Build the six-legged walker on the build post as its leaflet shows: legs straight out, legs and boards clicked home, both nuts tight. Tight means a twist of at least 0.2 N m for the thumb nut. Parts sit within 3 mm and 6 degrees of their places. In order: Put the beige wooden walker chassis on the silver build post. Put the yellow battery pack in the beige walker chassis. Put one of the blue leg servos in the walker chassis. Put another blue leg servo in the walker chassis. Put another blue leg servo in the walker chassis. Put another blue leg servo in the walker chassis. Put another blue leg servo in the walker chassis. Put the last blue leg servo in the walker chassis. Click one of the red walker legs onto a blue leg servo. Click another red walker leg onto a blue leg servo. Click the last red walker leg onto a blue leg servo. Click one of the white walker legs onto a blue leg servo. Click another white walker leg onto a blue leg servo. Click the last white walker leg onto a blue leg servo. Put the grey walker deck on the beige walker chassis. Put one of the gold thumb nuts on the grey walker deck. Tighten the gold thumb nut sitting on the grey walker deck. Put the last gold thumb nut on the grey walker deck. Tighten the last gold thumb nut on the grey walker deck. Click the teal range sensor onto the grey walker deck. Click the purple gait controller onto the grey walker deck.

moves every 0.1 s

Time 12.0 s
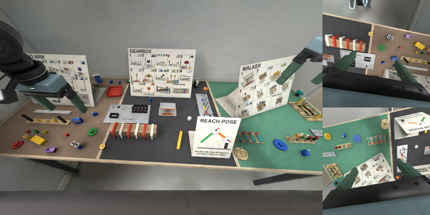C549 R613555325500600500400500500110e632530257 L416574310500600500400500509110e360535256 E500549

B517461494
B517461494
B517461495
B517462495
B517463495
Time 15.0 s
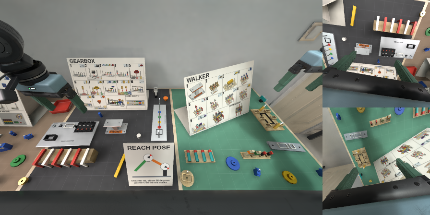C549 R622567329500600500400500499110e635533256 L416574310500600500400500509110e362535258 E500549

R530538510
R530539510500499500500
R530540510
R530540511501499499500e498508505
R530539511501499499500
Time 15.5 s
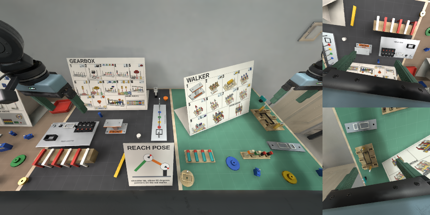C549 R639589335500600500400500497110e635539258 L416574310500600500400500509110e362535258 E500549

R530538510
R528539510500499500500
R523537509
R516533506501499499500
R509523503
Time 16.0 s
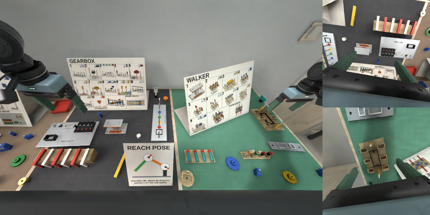C549 R651608339500600500400500496110e630547265 L416574310500600500400500509110e362535257 E500549

R503514502
R500506501500500500500
hold
R500500500
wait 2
R500503502
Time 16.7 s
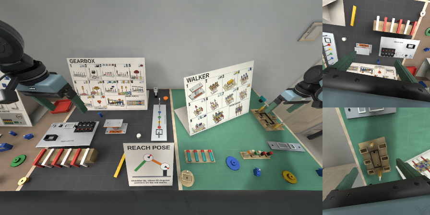C549 R652611339500600500400500496110e629548266 L416574310500600500400500509110e362535258 E500549

R501506504500499500500
R501510505
R501514505500499501500
R501518503
R501519502
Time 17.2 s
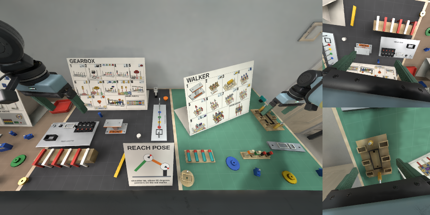C549 R652618341499600500400499494110e626552270 L416574310500600500400500509110e362535258 E500549

R500519500
R500519500
R501518500
R500516500
R500512500
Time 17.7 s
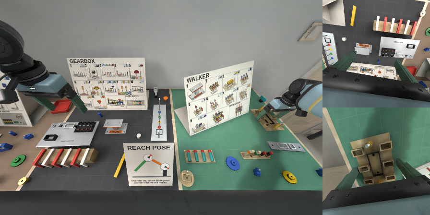C549 R652628341499600500400499494110e623557272 L416574310500600500400500509110e362535257 E500549

R500507500
hold
R500501500
hold
hold
R499500500500500500479
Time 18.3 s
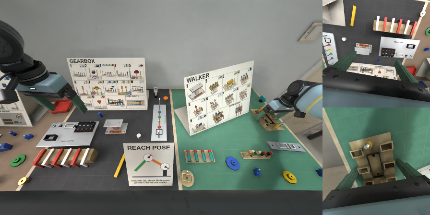C549 R652629342499600500400499494110e622558273 L416574310500600500400500509110e362535258 E500549

hold
hold
hold
R500499500
R500496500
R500491500
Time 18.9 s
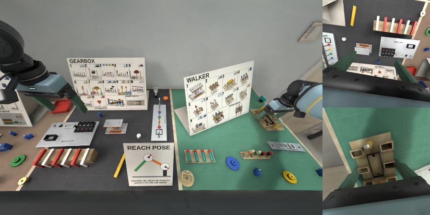C549 R652629341499600500400499494099e623557272 L416574310500600500400500509110e362535257 E500549

R501480500e506487495
R501470500e508482494
R499460500e509480493
R498456499e509480491
R492458496e511481487
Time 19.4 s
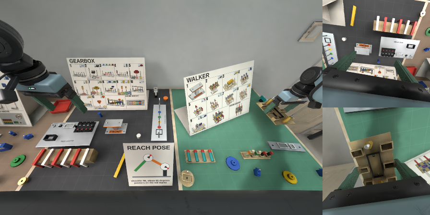C549 R652611341499600500400499494099e627548269 L416574310500600500400500509110e362534257 E500549

R483463493
R473471489
R465478485
R460481482
R458483481500501501500
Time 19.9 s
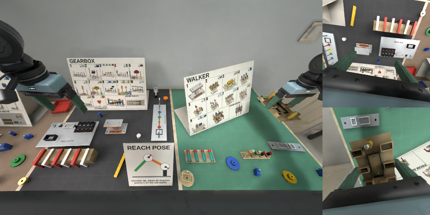C549 R636596334500600500400500494099e635542257 L416574310500600500400500509110e362535258 E500549

R457483481
R457483482500500501500
R457483482e504493491
R456483481
R456482481
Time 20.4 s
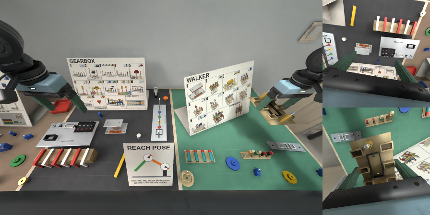C549 R615587324500600501400500495099e638540251 L416574310500600500400500509110e362534258 E500549

R457483481500500501500
R457483482
R457483482
R458483483
R462485484e495491510
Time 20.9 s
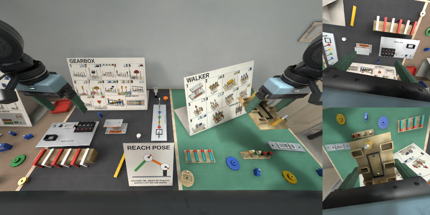C549 R590577313500600501400500495099e637538253 L416574310500600500400500509110e362534258 E500549

R471489488
R482493493
R491497497
hold
hold
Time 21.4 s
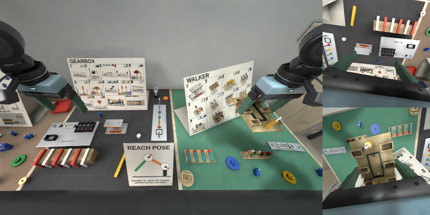C549 R581574309499600500400499495099e635536256 L416574310500600500400500509110e362535258 E500549

hold
B500501500
B500504500
B500508500
B500512500
B500516500
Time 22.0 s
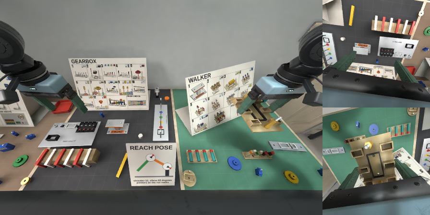C549 R581574309499600500400499495099e634536256 L416574310500600500400500509110e361535258 E500549

B500519501
B500522501
B500525500
B500529500
B500531501
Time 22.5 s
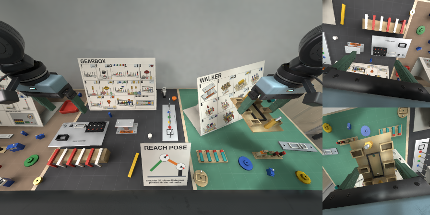C549 R581574309499600500400499495099e633536256 L416574310500600500400500509110e360535258 E500549

B501533501
B501535500
B500536500
B500537501
B500537501
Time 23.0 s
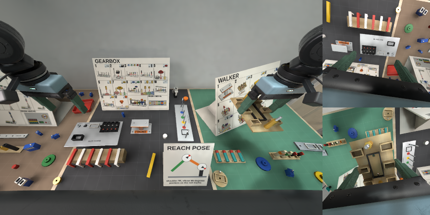C549 R581574309499600500400499495099e633536256 L416574310500600500400500509110e360535257 E500549

B500537501
B500537501
B500537500
B501535500
B501533501
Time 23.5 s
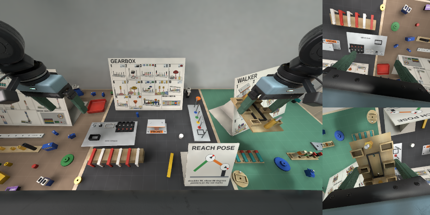C549 R581574309499600500400499495099e636536256 L416574310500600500400500509110e363535258 E500549

B500531501
B500529500
B500526500
B500523500
B500519501
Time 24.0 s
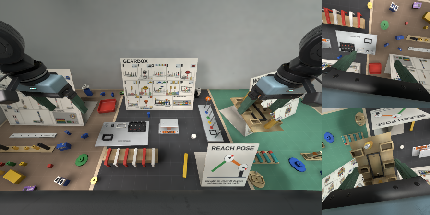C549 R581574309499600500400499495099e636536256 L416574310500600500400500509110e363535258 E500549

B500516501
B500512500
B500508500
B500504500
hold
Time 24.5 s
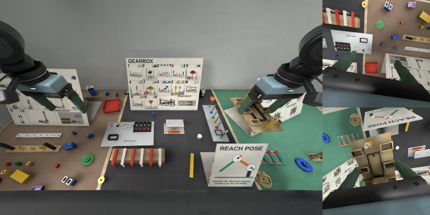C549 R581574309499600500400499495099e636536256 L416574310500600500400500509110e363535258 E500549

hold
hold
hold
hold
R493499504
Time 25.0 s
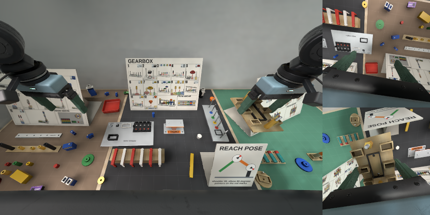C549 R581574309499600500400499495099e635536256 L416574310500600500400500509110e362535258 E500549

R486499508
R481499513
R479500516
R478500518
R477500518
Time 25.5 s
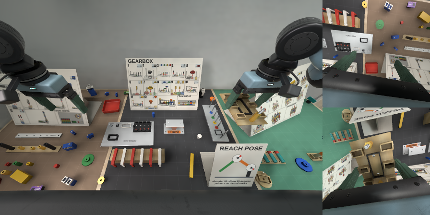C549 R571574316499600500400499495099e629535267 L416574310500600500400500509110e362535258 E500549

R476500518501499500500
R475501516501497500500
R472505509500492500500e482497519
R467510501500485500500
R462515492501476500500
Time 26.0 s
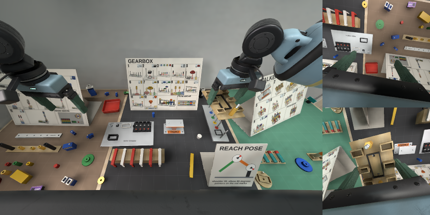C549 R556577323499600500402499482099e618534278 L416574310500600500400500509110e362535258 E500549

R459520484500469500500
R457521481500466500500
R456521480500466500500e477507518
R456522480500466500500
R457522480500466500500
